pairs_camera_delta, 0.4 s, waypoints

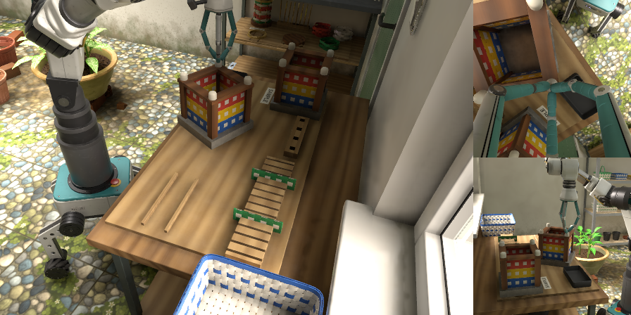R -55 -303 1089, -4 74 67, -4 -67 74, 4, tips 0 -11 199, 4 1 195, -10 5 200. Base. Camera 1481, 5 -75 -67

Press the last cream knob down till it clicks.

position x=+1 y=+0 z=-1 rotation rx=-0.3 ry=-0.2 rz=+0.2 grip=+11 thumb thumb_x=+0 thumb_y=-1 thumb_z=+0 index index_x=+14 index_y=+10 index_z=+8 middle middle_x=+1 middle_y=+1 middle_z=+0 | base forward=+0 left=+0 turn_left=+0.0
